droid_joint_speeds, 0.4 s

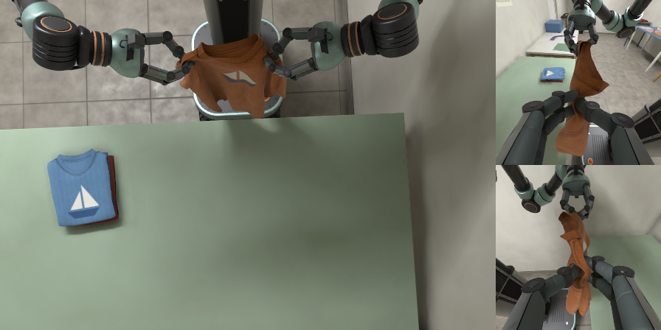R joints -13 40 140 92 -78 39, 304 -98 447, 0 87 -50, 100 0 0, 0, tips 0 -3 141, 12 8 144, -12 8 144. L joints -10 26 140 84 -89 41, 307 77 446, 0 -87 -50, -100 0 0, 0, tips 0 4 142, 12 -8 145, -12 -8 145. Torso joints 945. Base. Camera 568 10 1215, -6 1 -100, 5 100 1

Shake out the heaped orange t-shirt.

[0.00, 0.00, 0.00, 0.00, 0.00, 0.00, 1.00, 0.000, 0.000, 0.000, 0.000, 0.000, 0.000, 0.000, 0.000, 0.000, 0.00, 0.00, 0.00, 0.00, 0.00, 0.00, 1.00, 0.000, 0.000, 0.000, 0.000, 0.000, 0.000, 0.000, 0.000, 0.000, 0.000, 0.000, 0.000, 0.000]
